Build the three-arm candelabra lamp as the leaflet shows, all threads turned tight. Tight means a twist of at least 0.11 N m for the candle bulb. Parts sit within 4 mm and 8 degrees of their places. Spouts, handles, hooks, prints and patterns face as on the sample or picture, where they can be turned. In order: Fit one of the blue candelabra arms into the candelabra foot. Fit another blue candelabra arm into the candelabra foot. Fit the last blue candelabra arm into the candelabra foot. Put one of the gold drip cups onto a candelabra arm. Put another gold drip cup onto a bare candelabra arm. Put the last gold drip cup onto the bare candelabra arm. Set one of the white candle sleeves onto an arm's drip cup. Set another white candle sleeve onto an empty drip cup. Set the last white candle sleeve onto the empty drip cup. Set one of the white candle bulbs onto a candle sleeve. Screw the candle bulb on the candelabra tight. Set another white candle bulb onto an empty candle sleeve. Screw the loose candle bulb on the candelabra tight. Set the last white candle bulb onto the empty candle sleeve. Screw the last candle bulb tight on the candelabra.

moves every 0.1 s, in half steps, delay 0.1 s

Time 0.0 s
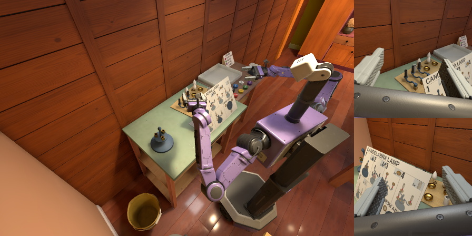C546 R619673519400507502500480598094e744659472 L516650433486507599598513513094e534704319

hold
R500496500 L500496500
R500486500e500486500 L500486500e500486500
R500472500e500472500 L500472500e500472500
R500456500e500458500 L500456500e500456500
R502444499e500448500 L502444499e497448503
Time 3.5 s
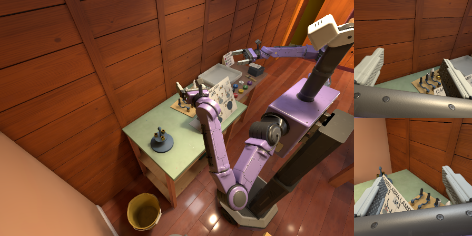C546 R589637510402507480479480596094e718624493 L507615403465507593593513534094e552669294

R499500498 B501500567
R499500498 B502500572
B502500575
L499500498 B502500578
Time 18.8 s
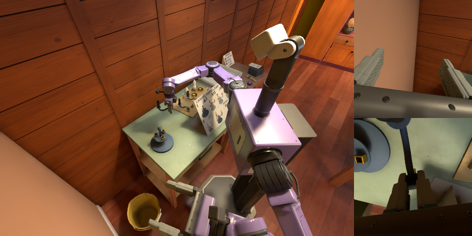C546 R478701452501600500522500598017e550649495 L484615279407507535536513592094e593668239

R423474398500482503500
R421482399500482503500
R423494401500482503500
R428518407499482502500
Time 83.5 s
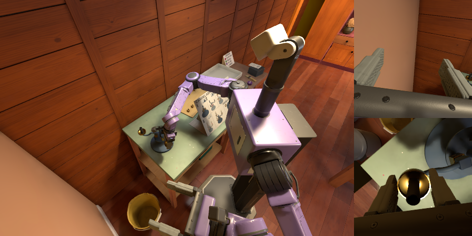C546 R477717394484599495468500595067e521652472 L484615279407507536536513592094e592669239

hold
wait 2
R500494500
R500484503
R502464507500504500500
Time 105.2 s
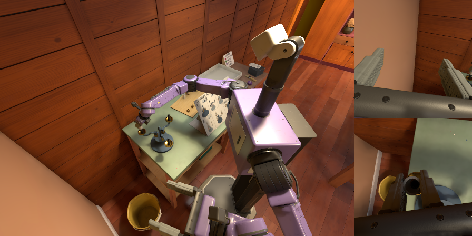C546 R430702421455586523545499590026e517654465 L484615279407507536536513592094e592669239

R503556500
R503542500
R503528500
hold
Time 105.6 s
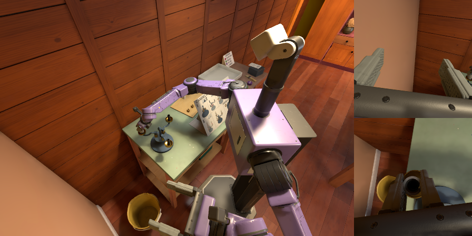C546 R430711421455586523545499590026e517658465 L484615279407507536536513592094e592669239

hold
R500500500
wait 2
R500500500500500500514
hold
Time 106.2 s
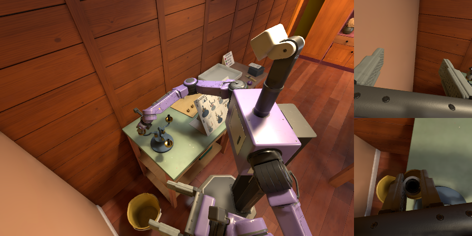C546 R430712421455586523545499590026e517658465 L484615279407507536536513592094e592669239

hold
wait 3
R500494500
R500484500
R502462501500502500500
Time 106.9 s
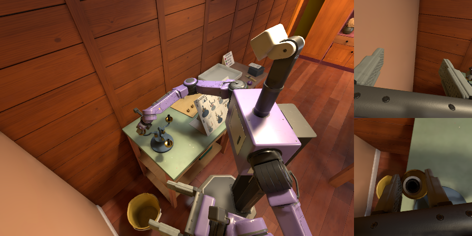C546 R430711421455586523545499590040e517658465 L484615279407507536536513592094e592669239

R503442505498504499500
R509418515498510499500e500468510
R516408528498514499500
R530414549498518499500
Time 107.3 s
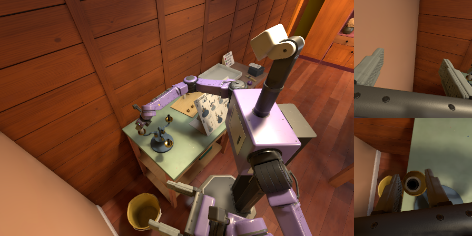C546 R431700423456587524548500588040e518652467 L484615278407507536536513592094e592669239

R544432570498520496500
R558462592498520496500
R563490604498520496500
R567514612500520497500
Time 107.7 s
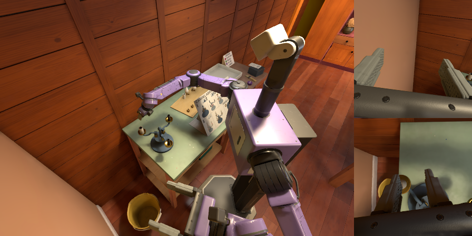C546 R439689436460588528558500582040e525647478 L484615278407507536536513592094e592669239

R567528612500522497500
R567536612500522497500
R568538610500522497500
R568540610501520498500
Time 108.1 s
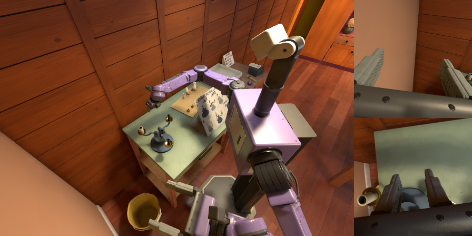C546 R451693456465588532568500573040e539648490 L484615279407507536536513592094e592669239

R568540610500520500500
R568540610500520500500
R568538610500522500500
R568538607501522498500
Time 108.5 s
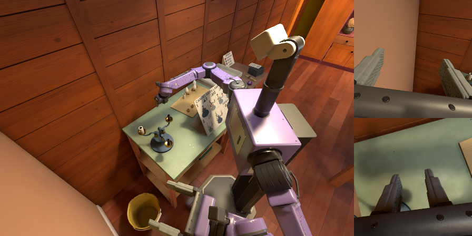C546 R464701476470588536577500564040e555648498 L484615279407507536536513592094e592669239

R567536609501522498500
R567538609501520498500
R567536609500520500500
R567538609502520501500
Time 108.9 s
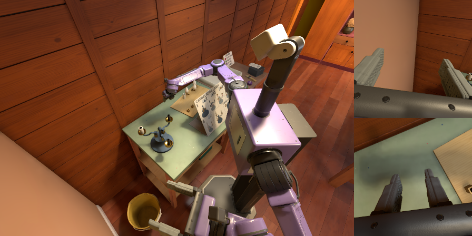C546 R476707496475588540585500553040e569646501 L484615279407507536536513592094e592669239

R568536607502520501500
R568536607503520500500
R568538607503520500500
R567540609503522500500e538482500 Le500498500
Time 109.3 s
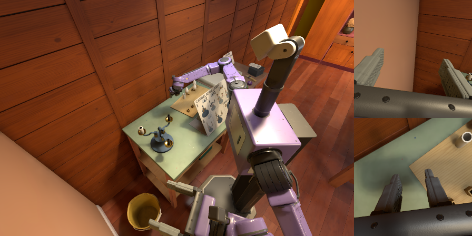C546 R488714515480588544591500542040e580643502 L484615279407507536536513592094e592669239

R565540608503522502500
R565544605503520502500
R561548600503518502500
R553550585503518500500
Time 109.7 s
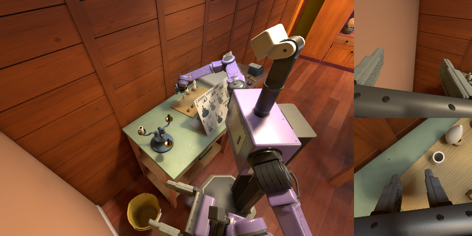C546 R500722535485587547595500530040e585641501 L484615279407507536536513592094e592669239

R543548568503516500500
R528538542502510501500
R516526525502506501500
hold
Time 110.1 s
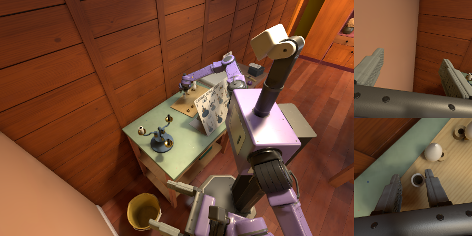C546 R507731547489586550598500521040e584642501 L484615279407507536536513592094e593669239

hold
hold
hold
hold
R501512498
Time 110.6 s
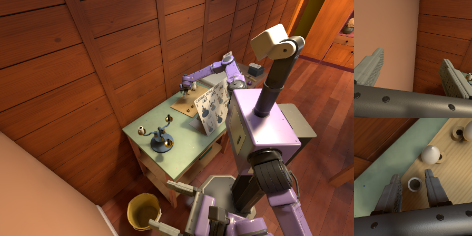C546 R508731547490586550598500521040e584642501 L484615279407507536536513592094e593669239

R501524498
R501542498
R500550497502502501500
R500546497
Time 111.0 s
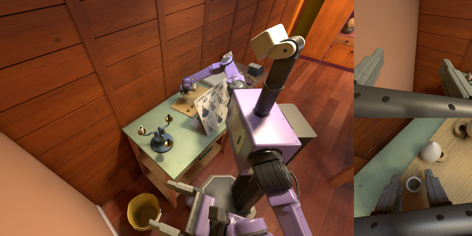C546 R508739547490586550598500520040e581644502 L484615279407507536536513592094e593669239

R498534499
hold
R500506500
hold
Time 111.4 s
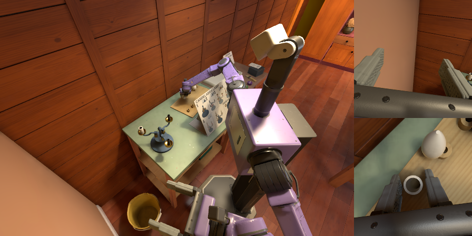C546 R508742547489586551598500520040e579645502 L484615279407507536536513592094e593669239

hold
hold
R500500500500500500484
hold
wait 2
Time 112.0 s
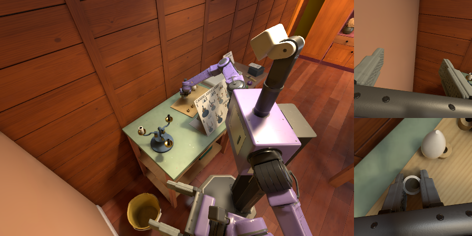C546 R508742547489586551598500520026e579645502 L484615279407507536536513592094e593669239

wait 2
R500492500500498500497
R498480499
R493456492500492500500
R484436482500484500500
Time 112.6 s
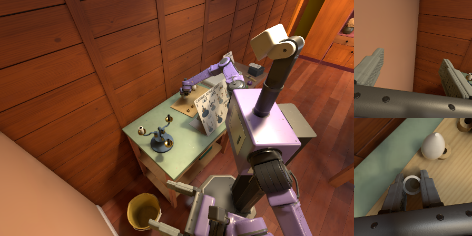C546 R507739546489586550598500522026e581644502 L484615279407507536536513592094e593669239

R469418465500476500500
R457410448500470500500
R442416428500466500500
R432428415500464500500
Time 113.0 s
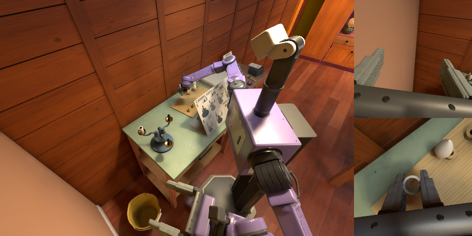C546 R500723538480586548592500538026e587641501 L484615279407507535536513592094e593669239

R427442402501462498500
R425452395500462500500
R429462387500462500500
R431466384500464500500
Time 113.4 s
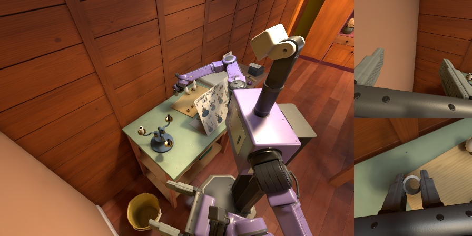C546 R487714519469585542581500559026e584642501 L484615279407507535536513592094e593669239

R438468379500464500500
R442466377500464500500
R447468374498462499500
R453466373500462500500
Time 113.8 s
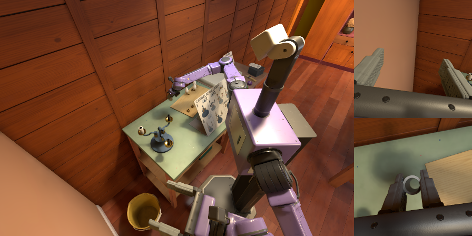C546 R476708497461585534565500576026e576644502 L484615279407507535536513592094e593669239

R459468371500462500500
R464466369500462500500
R470468367498464499500
R476466366500464500500e446514488
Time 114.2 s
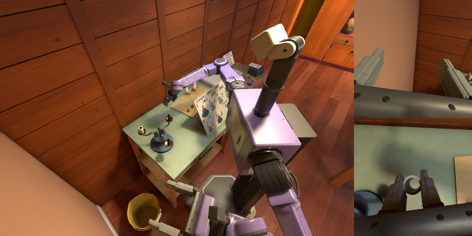C546 R469702473454586524546499589026e567645501 L484615279407507535536513592094e593669239

R484468365500462500500e447518486
R490468364500462500500
R496468364497462500500
R502468366499464502500
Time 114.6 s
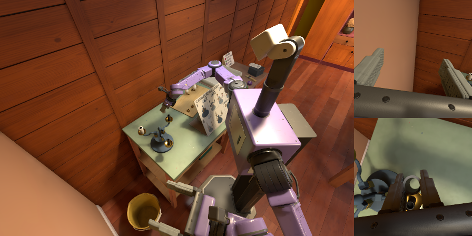C546 R467696449450586513524499597026e557648498 L484615279407507535536513592094e593668239

R508468364500462500500
R513468365500462500500
R518472364500462500500
R524476366500464500500
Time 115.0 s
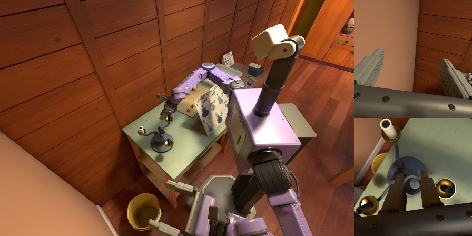C546 R469690424448586501500499600026e545648493 L484615279407507535536513592094e593669239

R530488368500464500500e432510457
R534502374498464499500
R533520391498466499500
R527532414500470500500
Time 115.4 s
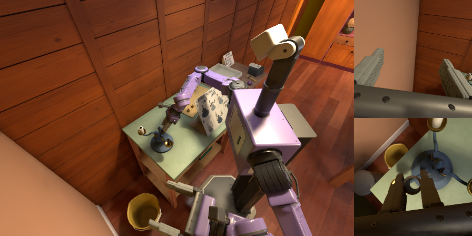C546 R474690401450586490478499598026e533650485 L484615278407507535536513592094e592669239

R519534444500478500500
R510528467499486502500
R506518487
hold
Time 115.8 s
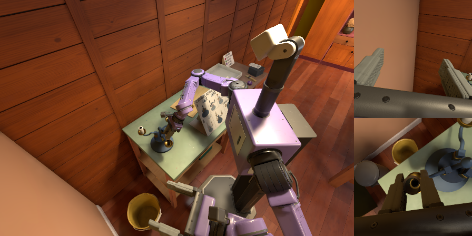C546 R477695393451585484468499595026e530653482 L484615279407507536536513592094e592669239

hold
R499500502
hold
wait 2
R499502502498498499500
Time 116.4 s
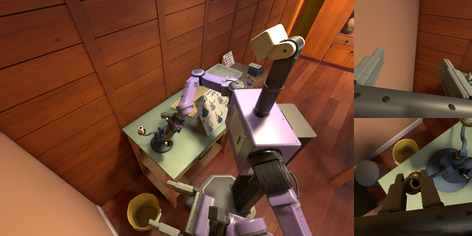C546 R477696393450585484468499595026e530653482 L484615279407507536536513592094e592669239

R498506503
R498516503498500499500
R500526503498500499500
R500538503
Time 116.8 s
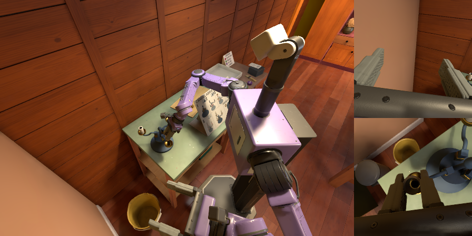C546 R477698394451586483467500594026e531654482 L484615279407507536536513592094e592669239

R500548500
R500556500
R500556500
R500542500
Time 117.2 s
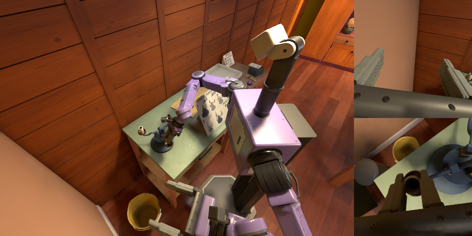C546 R477708394451586483467500594026e532658482 L484615279407507536536513592094e592669239

R500526500e506520499
R500512500e504512501
hold
hold
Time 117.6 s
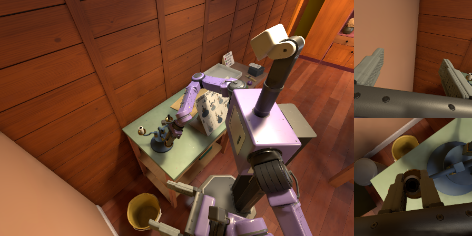C546 R477711394451586483467500594026e532660482 L484615279407507536536513592094e593669239

hold
R500498500500500500514
hold
hold
hold
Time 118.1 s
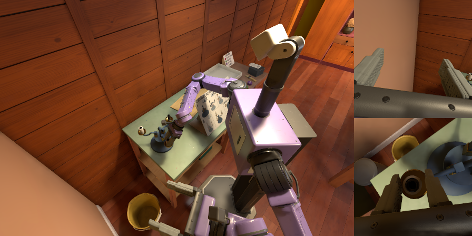C546 R477711394451586483467500594040e532660482 L484615279407507536536513592094e593669239

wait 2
R500494500
R502484501498502499500
R502464507497504498500
R504446514495510493500
R508432535493516489500
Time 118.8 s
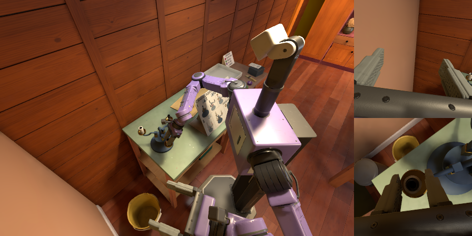C546 R477707394452586482468502595040e533657483 L484615279407507536536513592094e593669239

R512428558488522486500
R518442586486526482500
R525464607485530480500
R531488622486532479500
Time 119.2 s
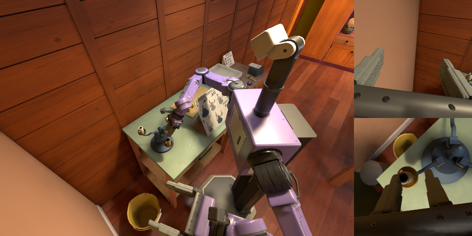C546 R479695405458589482483511598040e543651491 L484615278407507536536513592094e593669239

R535508627486532479500
R539520628488532480500
R543526626488532480500
R547528624489534478500
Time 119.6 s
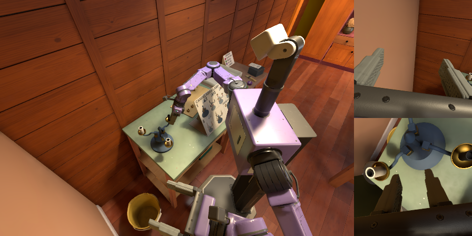C546 R486697428465592482504521598040e565646500 L484615279407507536536513592094e593669239

R548530623489534478500
R551530622492534478500
R555530620492534478500e592464496
R559528618493534479500e581464491
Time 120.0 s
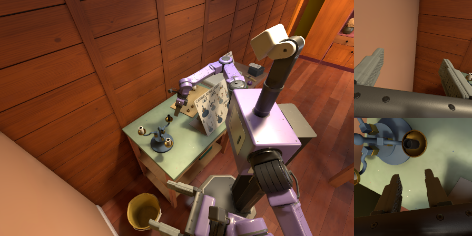C546 R495702450474595482528525593040e584640501 L484615279407507536536513592094e593669239

R562528618493534479500e574466487
R565528615495534481500e571470485
R569528613495534481500e562474483
R573530611496534479500e549476483
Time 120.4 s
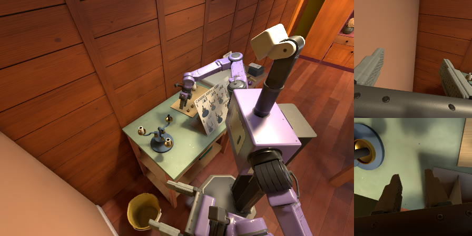C546 R506707472482597483550524583040e597634499 L484615279407507536536513592094e592669239

R574530610496534479500
R576530606497534478500
R579530606499536479500
R582532603499536479500
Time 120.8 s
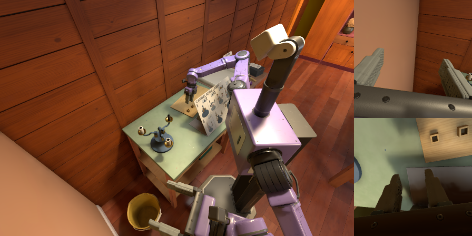C546 R519713492491598483569518570040e604631496 L484615279407507536536513592094e593669239

R583538599501534480500e515486491
R580550592501534480500e502490497
R575560582501534480500
R562564567502530481500
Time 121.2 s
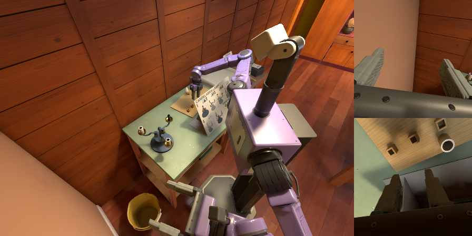C546 R534720509500599483585509552040e606630495 L484615279407507536536513592094e593669239

R546562549502526484500
R529550528503518490500
R514534514502512494500
R506516505
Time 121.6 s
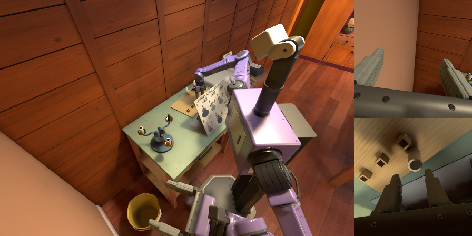C546 R542731518506598483592501539040e603632497 L484615279407507536536513592094e593669239

R502506501
hold
hold
R500510500
